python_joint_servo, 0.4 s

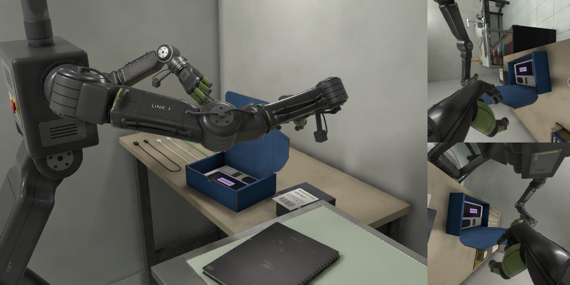R joints 71 35 -42 40 111 -102 -148, 601 -258 1035, 49 56 -67, -75 66 0, 22, tips 15 21 124, 15 73 125, 6 43 75, -10 40 66, -21 39 59. L joints 49 35 -38 101 86 -66 -91, 534 67 1037, 66 -34 -66, 46 89 0, 38, tips 15 -20 124, 24 -73 125, 7 -73 125, -10 -40 66, -22 -39 60. Torso joints 460. Base. Camera -165 -1206 1495, 45 81 -38, 87 -50 -3
right.servo_j([1.233, 0.608, -0.738, 0.706, 1.930, -1.779, -2.581])
right.gripper.move(0.022)
right.move_thumb(0.015, 0.021, 0.124)
right.move_index(0.015, 0.073, 0.125)
right.move_middle(0.006, 0.043, 0.075)
right.move_ring(-0.010, 0.040, 0.066)
right.move_little(-0.021, 0.039, 0.059)
left.servo_j([0.855, 0.605, -0.661, 1.759, 1.502, -1.151, -1.589])
left.gripper.move(0.038)
left.move_thumb(0.015, -0.020, 0.124)
left.move_index(0.024, -0.073, 0.125)
left.move_middle(0.007, -0.073, 0.125)
left.move_ring(-0.010, -0.040, 0.066)
left.move_little(-0.022, -0.039, 0.060)
torso.move(0.460)
base.move(0.000, 0.000, 0.000)

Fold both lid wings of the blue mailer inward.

right.servo_j([1.204, 0.599, -0.732, 0.696, 1.926, -1.774, -2.626])
right.gripper.move(0.019)
right.move_thumb(0.016, 0.026, 0.124)
right.move_index(0.015, 0.069, 0.125)
right.move_ring(-0.010, 0.041, 0.066)
right.move_little(-0.021, 0.039, 0.060)
left.servo_j([0.840, 0.588, -0.673, 1.733, 1.496, -1.138, -1.622])
left.move_thumb(0.015, -0.021, 0.124)
left.move_little(-0.021, -0.039, 0.060)
